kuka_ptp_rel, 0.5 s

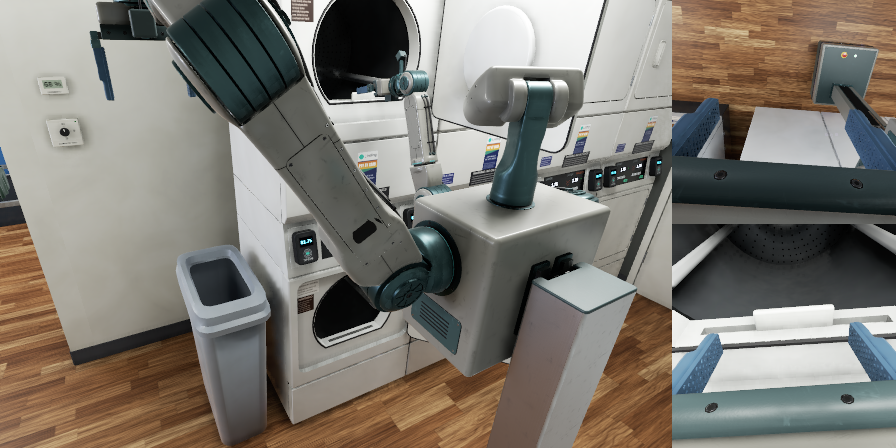R joints 73 -3 86 -2 -81 0, 823 -211 1558, 98 2 -21, 2 -100 0, 110. L joints 12 144 79 142 -110 -7, 352 531 1639, 0 0 -100, 0 -100 0, 110. Torso joints 878. Camera -373 591 1726, 79 -44 -43, -48 -88 2

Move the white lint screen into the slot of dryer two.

R: PTP_REL {A1 -1.24, A2 0.54, A3 -9.46, A4 -0.74, A5 18.60, A6 0.92}
L: PTP_REL {A1 0.21, A2 -0.13, A3 0.09, A4 -0.11, A5 -0.08, A6 0.03}
